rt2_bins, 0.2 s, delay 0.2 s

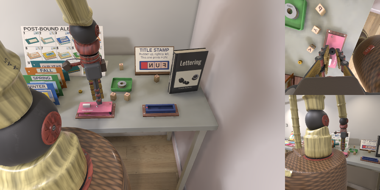R 371 82 75, 1 0 -100, -78 -62 -1, 20. Base. Camera -81 -252 567, 71 23 -66, 32 -95 2

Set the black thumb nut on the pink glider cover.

0 126 131 121 128 128 128 233 128 128 128
